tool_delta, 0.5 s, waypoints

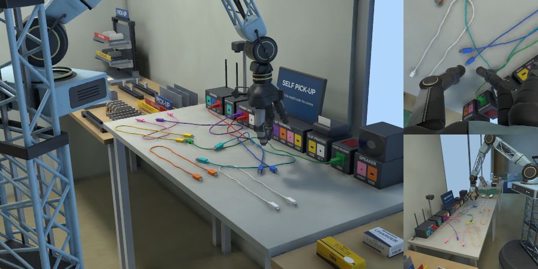R 182 583 1629, 6 100 -2, 40 -1 92, 24, tips 0 -24 176, 30 125 157, 0 23 178, -30 124 157. Base. Camera 705, -1 33 94, 100 4 0

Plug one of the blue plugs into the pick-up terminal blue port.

R515498530506500602500t500500500i500500500m500500499r500501500
